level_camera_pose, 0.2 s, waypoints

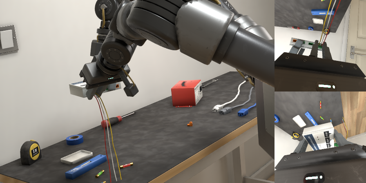R -124 247 1260, -23 96 -14, 56 1 -83, 81. L -143 250 1164, -44 64 63, -83 -1 -56, 14. Camera 1300, -3 22 98, 99 12 0
R469562565477596486556501417081 L464563541456564563417499444014

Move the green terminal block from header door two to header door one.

R469562565477596486556501417071 L464563542456564563417499444000
